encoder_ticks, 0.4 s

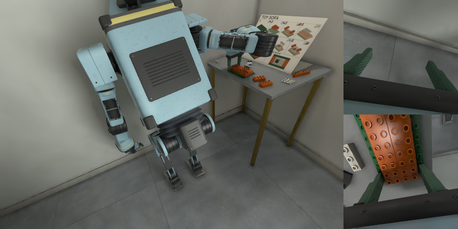R joints -45 35 74 127 77 -88 -14, 119 -581 746, 0 0 -100, 4 100 0, 72. L joints 28 8 -2 32 -72 19 -100, 291 286 236, 49 -22 -84, -8 -97 21, 110. Torso joints 294. Base. Camera -682 204 1251, 74 -23 -63, -43 -89 -18
1534,2448,2891,3494,2929,1052,1886,72,2372,2141,2025,2411,1228,2267,913,110,294,0,0,2048

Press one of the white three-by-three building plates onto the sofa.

1525,2451,2935,3495,2960,1025,1883,72,2373,2140,2026,2410,1229,2268,912,110,294,0,0,2048
